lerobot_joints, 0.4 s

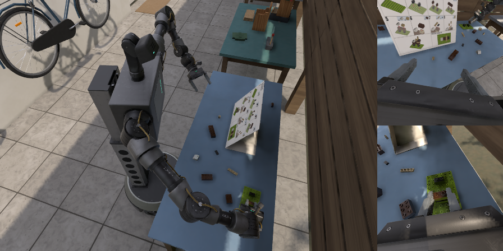R joints 65 47 -84 46 -49 45 -155, 625 -395 58, 27 74 -62, 94 -34 1, 31. L joints -8 105 -45 135 15 5 -119, 370 347 200, 55 -65 -53, -77 -64 0, 110. Torso joints 735. Base. Camera 317 -767 1170, -3 62 -79, 100 4 0
{"right_j1.pos": 65.1, "right_j2.pos": 46.8, "right_j3.pos": -84.3, "right_j4.pos": 45.6, "right_j5.pos": -49.4, "right_j6.pos": 45.3, "right_j7.pos": -155.0, "right_grip.pos": 28, "left_j1.pos": -8.5, "left_j2.pos": 105.3, "left_j3.pos": -44.6, "left_j4.pos": 135.2, "left_j5.pos": 14.7, "left_j6.pos": 4.9, "left_j7.pos": -119.2, "left_grip.pos": 100, "t1.pos": 735.5, "forward.pos": 0.0, "left.pos": 0.0, "turn_left.pos": 0.0}

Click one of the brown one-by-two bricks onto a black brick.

{"right_j1.pos": 64.2, "right_j2.pos": 46.5, "right_j3.pos": -83.9, "right_j4.pos": 45.3, "right_j5.pos": -48.7, "right_j6.pos": 45.1, "right_j7.pos": -154.7, "right_grip.pos": 19, "left_j1.pos": -8.5, "left_j2.pos": 105.3, "left_j3.pos": -44.6, "left_j4.pos": 135.1, "left_j5.pos": 14.7, "left_j6.pos": 4.9, "left_j7.pos": -119.2, "left_grip.pos": 100, "t1.pos": 735.5, "forward.pos": 0.0, "left.pos": 0.0, "turn_left.pos": 0.0}
